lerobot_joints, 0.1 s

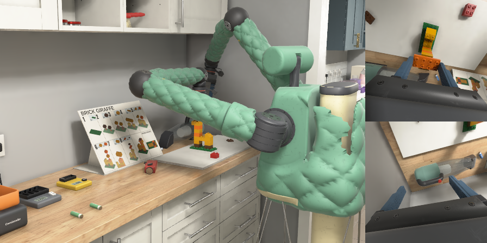R joints 147 -12 137 102 45 66 125, 732 -467 259, 11 14 -98, -1 99 14, 110. L joints 107 11 -90 103 107 -89 90, 617 -188 182, 0 0 -100, 2 100 0, 63. Torso joints 564. Camera -545 1833 576, 52 -84 -18, -85 -53 0
{"right_j1.pos": 146.8, "right_j2.pos": -12.2, "right_j3.pos": 137.4, "right_j4.pos": 101.7, "right_j5.pos": 45.3, "right_j6.pos": 65.7, "right_j7.pos": 124.8, "right_grip.pos": 100, "left_j1.pos": 107.4, "left_j2.pos": 11.4, "left_j3.pos": -90.4, "left_j4.pos": 103.2, "left_j5.pos": 106.6, "left_j6.pos": -89.3, "left_j7.pos": 90.4, "left_grip.pos": 57, "t1.pos": 563.7}

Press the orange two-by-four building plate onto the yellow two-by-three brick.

{"right_j1.pos": 146.7, "right_j2.pos": -12.2, "right_j3.pos": 137.4, "right_j4.pos": 101.6, "right_j5.pos": 45.3, "right_j6.pos": 65.7, "right_j7.pos": 124.8, "right_grip.pos": 100, "left_j1.pos": 106.9, "left_j2.pos": 9.6, "left_j3.pos": -91.1, "left_j4.pos": 99.9, "left_j5.pos": 109.9, "left_j6.pos": -92.9, "left_j7.pos": 88.6, "left_grip.pos": 49, "t1.pos": 563.7}
